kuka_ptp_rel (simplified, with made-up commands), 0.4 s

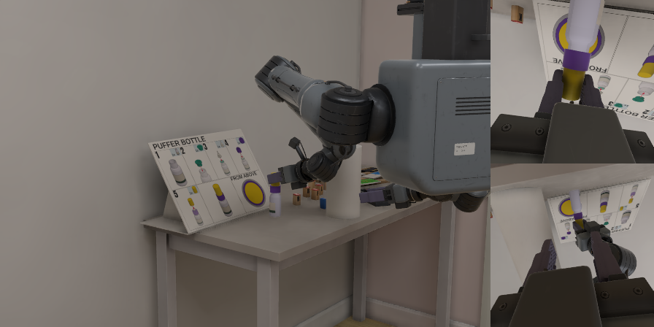R joints 65 49 -126 136 55 -37 -142, 412 -40 96, 77 59 -24, -61 79 0, 50. L joints 104 5 -133 98 -82 -58 36, 634 149 118, 91 29 -30, -30 95 0, 27. Torso joints 467. Base. Camera -1174 917 510, 92 -34 -17, -35 -94 0

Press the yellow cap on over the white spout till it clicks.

R: PTP_REL {A1 0.48, A2 -0.17, A3 0.25, A4 -0.42, A5 -0.59, A6 -0.17, A7 0.81}
L: PTP_REL {A1 1.86, A2 0.36, A3 0.53, A4 -0.51, A5 0.02, A6 -0.16, A7 -1.04}
L: GRIP(18.8)
